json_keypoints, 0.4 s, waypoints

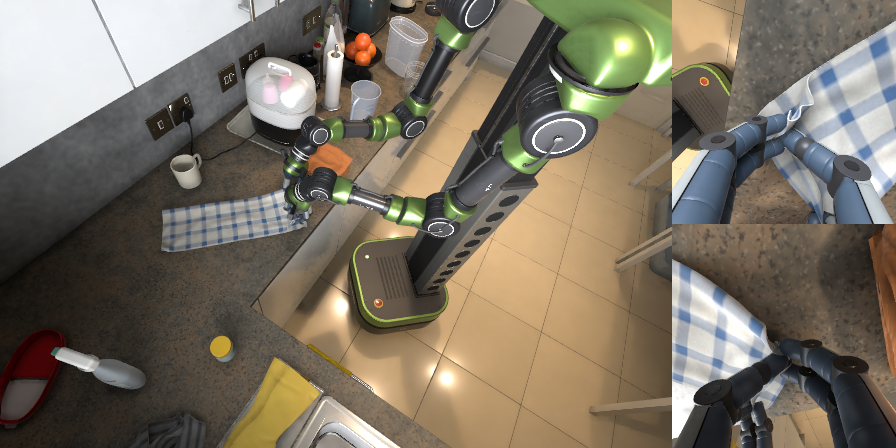R 544 -84 967, 5 5 -100, -85 -53 -7, 0, tips 0 -5 144, 12 5 146, -12 2 146. L 546 18 946, 3 -3 -100, 86 -51 5, 0, tips 0 4 145, 12 -5 146, -12 -5 146. Base. Camera 605 648 1903, -16 -52 -84, -98 17 9
{"right": {"points": [537.5, -90.2, 1086.5, 552.3, -78.3, 967.5, 535.4, -88.9, 966.1], "thumb": [0.0, -5.0, 144.1], "index": [11.5, 4.8, 146.1], "middle": [-11.5, 1.9, 145.8]}, "left": {"points": [542.2, 21.6, 1066.1, 554.8, 12.7, 946.6, 537.6, 22.8, 945.7], "thumb": [0.0, 4.2, 144.9], "index": [11.5, -5.1, 146.4], "middle": [-11.5, -5.5, 145.7]}, "base": [0.0, 0.0, 0.000]}

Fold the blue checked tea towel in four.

{"right": {"points": [537.6, -90.9, 1086.5, 552.5, -79.2, 967.6, 535.6, -89.8, 966.1], "thumb": [0.0, 20.8, 127.1], "index": [11.5, -17.4, 133.9], "middle": [-11.5, -19.0, 133.2]}, "left": {"points": [541.2, 23.2, 1062.0, 553.5, 15.4, 942.5, 536.2, 25.4, 941.7], "thumb": [0.0, -18.8, 129.9], "index": [11.5, 12.9, 136.4], "middle": [-11.5, 10.6, 136.7]}, "base": [0.1, 0.2, 0.000]}
